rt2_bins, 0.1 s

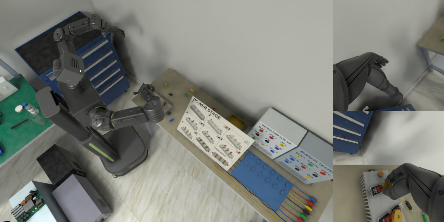R 434 -44 67, -1 -2 -100, 62 79 -2, 16, tips 13 26 104, 17 55 105, 3 56 105, -10 50 102, -24 52 92. L 448 331 312, 0 0 -100, -100 0 0, 81, tips 13 10 103, 18 -89 104, 3 -90 105, -11 -90 102, -24 -88 86. Base. Camera 173 -792 1211, 22 42 -88, 82 -57 -7

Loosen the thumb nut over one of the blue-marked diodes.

0 130 128 129 129 126 145 250 128 127 129 128 128 128 128 128 128 128 128 128 128 128 128 128 128 128 128 128 128 0 128 128 128 128 128 128 128 128 128 128 128 128 128 128 128 128 128 128
